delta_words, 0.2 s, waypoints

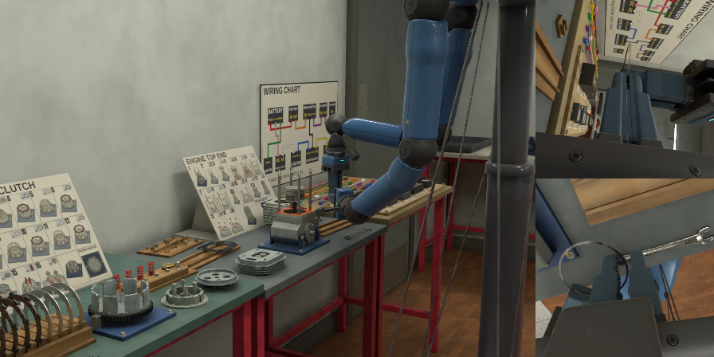R 226 420 2244, -1 100 0, 66 0 75, 13. L 215 429 2183, -23 -1 97, 1 -100 0, 1. Base. Camera 1349, 0 17 99, 100 0 0

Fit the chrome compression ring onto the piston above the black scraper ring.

R up 13 ccw 1 L tipaway 0 close 1 B500500500
